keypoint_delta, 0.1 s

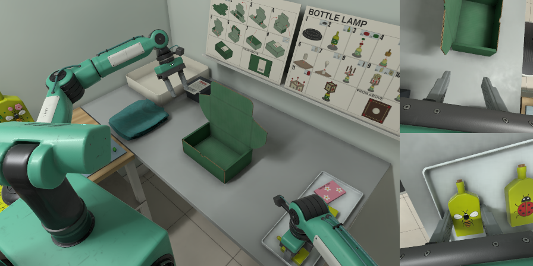R 232 821 373, 0 100 1, 75 0 66, 47. L -114 628 943, 33 88 -34, -73 1 -68, 56. Base. Camera 837, -4 67 74, 100 5 0

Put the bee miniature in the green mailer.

R498476505509500508490500492 L500500500 B500500500
